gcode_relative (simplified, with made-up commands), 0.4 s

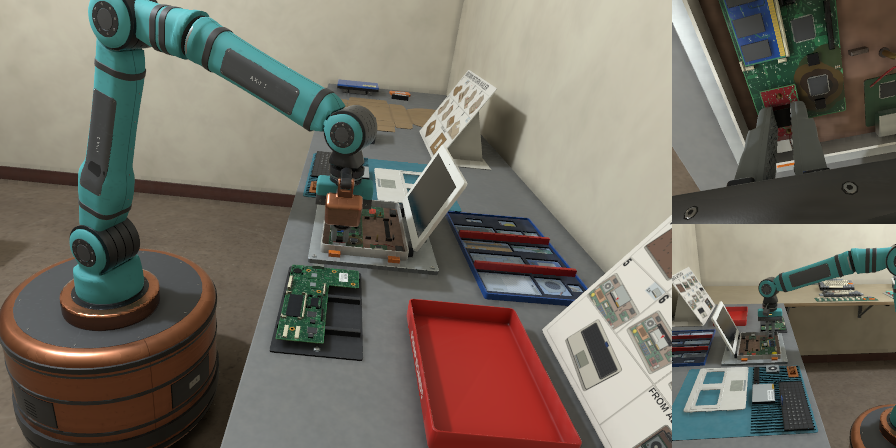R 513 500 21, 0 0 -100, 36 93 0, 13. Camera 1367 155 478, -84 33 -43, 32 94 9

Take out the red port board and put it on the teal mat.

G91 G1 X-8.4 Y3.5 Z21.3 A0.0 B0.0 C0.0 S9.0
